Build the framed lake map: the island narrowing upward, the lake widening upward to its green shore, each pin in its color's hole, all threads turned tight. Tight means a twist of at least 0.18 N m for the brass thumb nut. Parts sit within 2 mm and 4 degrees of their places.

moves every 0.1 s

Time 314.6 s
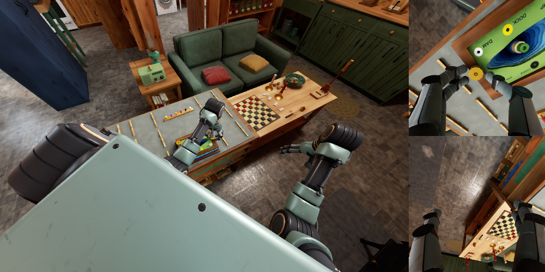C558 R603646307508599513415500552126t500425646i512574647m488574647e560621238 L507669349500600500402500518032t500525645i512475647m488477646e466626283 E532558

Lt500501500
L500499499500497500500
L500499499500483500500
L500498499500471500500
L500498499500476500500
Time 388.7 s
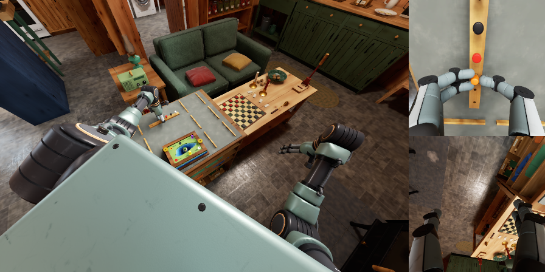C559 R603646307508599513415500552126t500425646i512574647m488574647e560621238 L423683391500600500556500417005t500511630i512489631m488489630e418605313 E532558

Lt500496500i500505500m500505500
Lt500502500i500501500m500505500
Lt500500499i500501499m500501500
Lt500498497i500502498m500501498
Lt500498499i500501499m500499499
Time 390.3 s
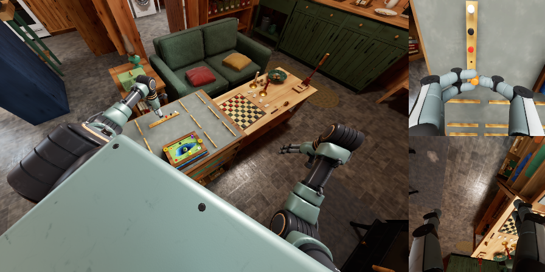C559 R603646307508599513415500552126t500425646i512574647m488574647e560621237 L425665386500600500554500416002t500510629i512491630m488491630e405600308 E532558

L521492449500509499500t500498499
L524499444499509499500i500503499
L524499445499509499500
L524500445499510499500
L523499446500510500500t500497498m500503499
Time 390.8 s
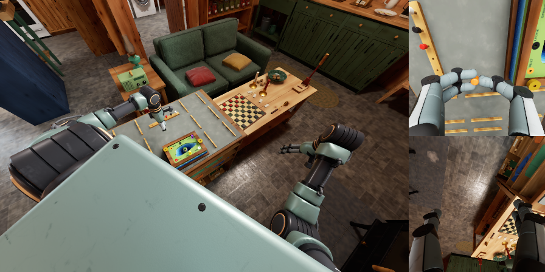C558 R603646307508599513415500552126t500425646i512574647m488574647e560621238 L437664360500600500540500408002t500510629i512492630m488491630e389591298 E532558

L523499446500510500500
L521499448500510500500
L518500455499508499500
L515501465499505499500
L509506479499503500500t500498499m500502499
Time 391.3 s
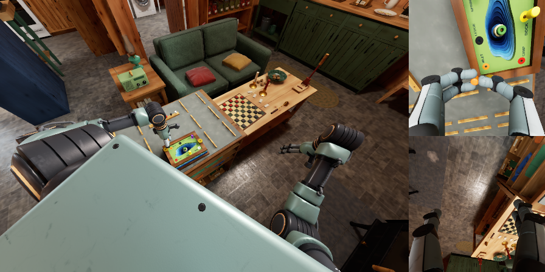C558 R603646307508599513415500552126t500425646i512574647m488574647e560621238 L447664336500600500526500403001t500510629i512492630m488491630e384589290 E532558

L504510490i500501499m500501499
L501509496
hold
hold
hold
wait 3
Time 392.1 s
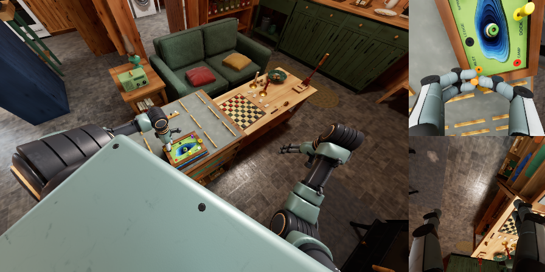C558 R603646307508599513415500552126t500425646i512574647m488574647e560621238 L448667334500600499525500403002t500510629i512492630m488491630e386596286 E532558

hold
L501500497
L501502495
L501504494
L501504496
L500504498
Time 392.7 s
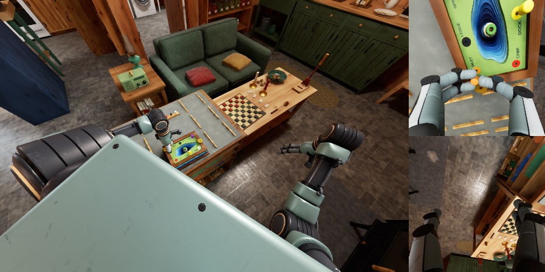C558 R603646307508599513415500552126t500425646i512574647m488574647e560621238 L449669332500600499525500403002t500510629i512492630m488491630e387598284 E532558

L500503499
L500503499
L500503499
hold
hold
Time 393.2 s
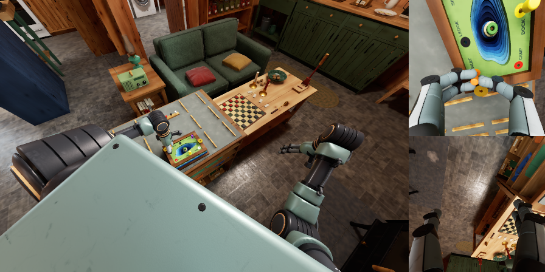C558 R603646307508599513415500552126t500425646i512574647m488574647e560621238 L449671332500600499525499403002t500510629i512492630m488491630e389600282 E532558

hold
L500500498
L501502498
L501503498
L501502498
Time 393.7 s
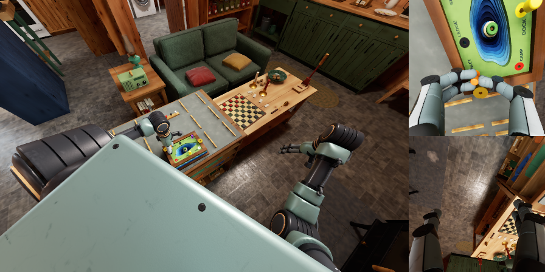C558 R603646307508599513415500552126t500425646i512574647m488574647e560621238 L449672332500600499525500403002t500510629i512492630m488491630e389601281 E532558

Lt500500499i500499500m500500499
Lt500503500i500496500m500497500
Lt500505501i500494501m500495501
Lt500505501m500495501
Li500496501
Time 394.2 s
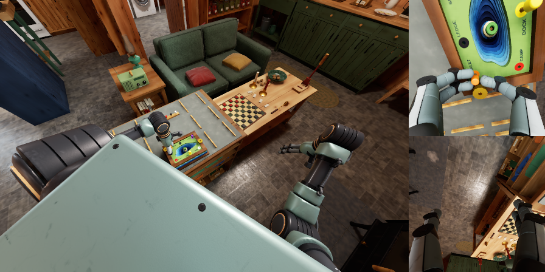C558 R603646307508599513415500552126t500425646i512574647m488574647e560621238 L449673332500600499525500403011t500515630i512486631m488486631e390602281 E532558

Li500498500
hold
hold
hold
L500491499
